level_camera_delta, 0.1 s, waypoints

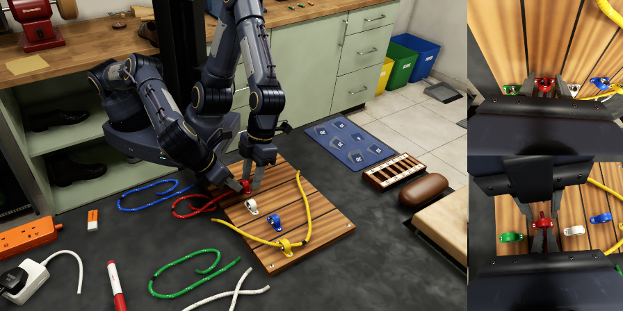R -2 656 672, 57 80 17, 45 -14 -88, 7. L 38 661 697, -17 96 -23, 49 -13 -86, 40. Camera 1558, -1 64 77, 100 1 0

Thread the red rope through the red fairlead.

R500500500500500500493 L500500500500500500460
